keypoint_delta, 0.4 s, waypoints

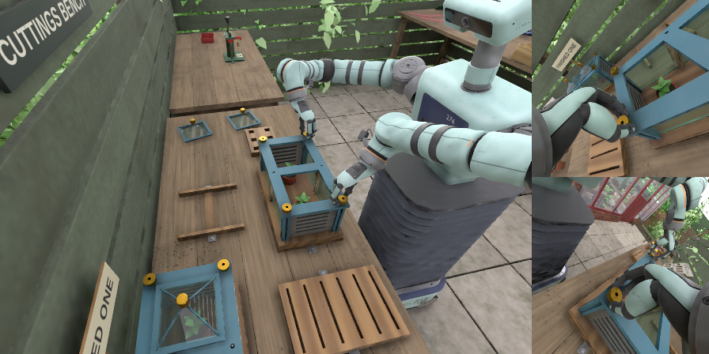R 130 526 761, 0 100 0, 42 0 -91, 15, tips 10 27 104, 24 57 106, 4 53 104. L 193 525 469, 0 100 0, 87 0 49, 16, tips 16 -24 104, 20 -49 104, 7 -55 105. Base. Camera 690, -1 69 72, 100 1 0

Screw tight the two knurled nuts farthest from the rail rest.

R501500500496500510505500492t501493501i498505500m500507500 L501500497509500505493500496t499506500i501492501m499495500 B500500500
